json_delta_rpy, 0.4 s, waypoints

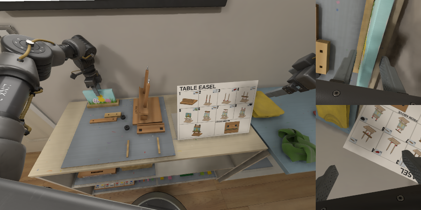R 531 -360 1134, 57 0 -82, -63 64 -44, 110. L 643 472 888, 0 1 -100, 97 26 0, 40. Camera 129 12 1381, 68 11 -73, 15 -99 0

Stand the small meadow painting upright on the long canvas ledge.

{"right": {"position": {"x": 0.0, "y": -0.3, "z": -0.1}}, "left": {"position": {"x": 0.1, "y": -0.3, "z": -3.0}, "grip": 0.34}}
